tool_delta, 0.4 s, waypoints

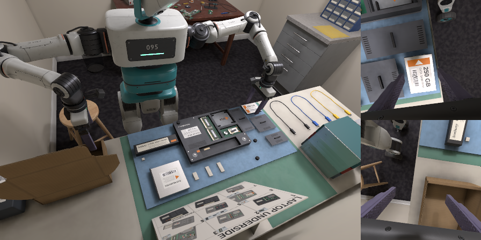R -309 654 430, 0 100 0, 37 0 -93, 128. L 487 731 727, 0 100 0, -34 0 94, 84. Base. Camera 1631, 7 77 63, 100 -9 0

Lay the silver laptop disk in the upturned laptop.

R499499500500500500500 L500500506500500500500 B500500500
